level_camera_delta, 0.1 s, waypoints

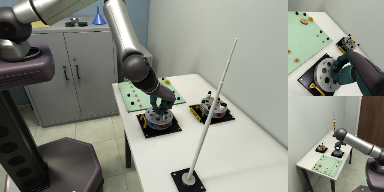R 75 423 516, -1 100 0, 87 0 50, 1, tips 15 38 124, 24 57 125, 5 52 122, -10 41 58, -22 41 52. Base. Camera 486, 2 57 82, 100 -4 0

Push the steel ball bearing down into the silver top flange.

R501476502501500500508t500496500i500506500m500505500r500500500l500499501 B500500500
